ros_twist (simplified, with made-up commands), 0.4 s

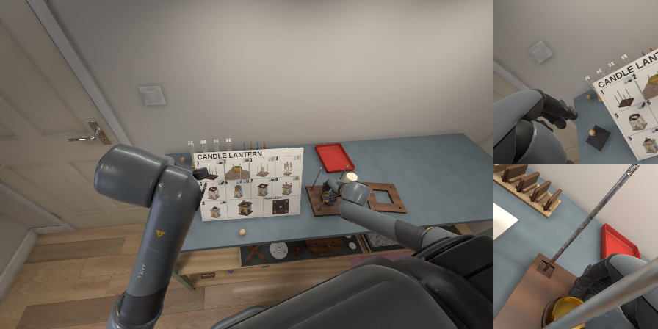R 433 -531 37, -1 -1 -100, 91 -41 0, 53, tips 17 12 124, 27 81 124, 6 82 124, -15 76 121. L 436 43 395, 0 0 -100, -100 0 0, 96, tips 17 13 122, 29 -106 123, 6 -107 125, -18 -107 121. Base. Camera 123 -27 802, 61 -23 -76, -35 -94 0

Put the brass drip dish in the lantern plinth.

right_twist: {linear: {x: 0.000, y: 0.000, z: 0.000}, angular: {x: 0.00, y: 0.00, z: 0.00}}
right_gripper: {position: 0.061}
right_thumb: {thumb_x: -0.002, thumb_y: -0.034, thumb_z: 0.001}
right_index: {index_x: 0.000, index_y: 0.023, index_z: 0.001}
right_middle: {middle_x: 0.000, middle_y: 0.018, middle_z: 0.002}
right_ring: {ring_x: 0.001, ring_y: 0.012, ring_z: 0.000}
left_twist: {linear: {x: 0.000, y: 0.000, z: 0.000}, angular: {x: 0.00, y: 0.00, z: 0.00}}
left_gripper: {position: 0.096}
left_thumb: {thumb_x: 0.000, thumb_y: 0.000, thumb_z: 0.000}
left_index: {index_x: 0.000, index_y: 0.000, index_z: 0.000}
left_middle: {middle_x: 0.000, middle_y: 0.000, middle_z: 0.000}
left_ring: {ring_x: 0.000, ring_y: 0.000, ring_z: 0.000}
cmd_vel: {linear: {x: 0.000, y: 0.000}, angular: {z: 0.000}}
